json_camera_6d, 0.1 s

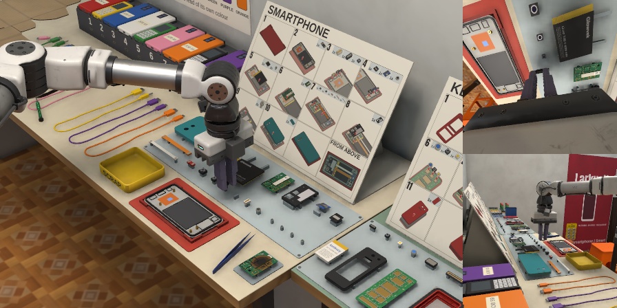R -9 54 1539, 5 83 56, 77 -39 51, 14. Camera 949, -5 -83 -56
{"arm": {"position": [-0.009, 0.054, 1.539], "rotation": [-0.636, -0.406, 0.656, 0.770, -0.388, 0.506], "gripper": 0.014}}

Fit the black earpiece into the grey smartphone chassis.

{"arm": {"position": [-0.060, 0.049, 1.543], "rotation": [-0.636, -0.405, 0.657, 0.770, -0.385, 0.508], "gripper": 0.000}}
